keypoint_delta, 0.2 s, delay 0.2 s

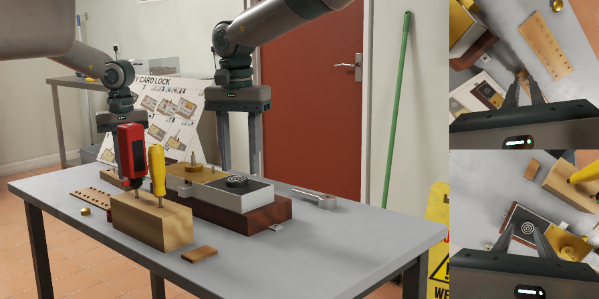R 19 292 1035, 0 100 0, -88 0 47, 53. L -273 375 1308, 1 100 0, -98 0 -21, 23. Base. Camera 417, -1 24 97, 100 5 0

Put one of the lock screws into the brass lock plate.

R574464428504499497496499501 L500500499500500500500500500 B500500500
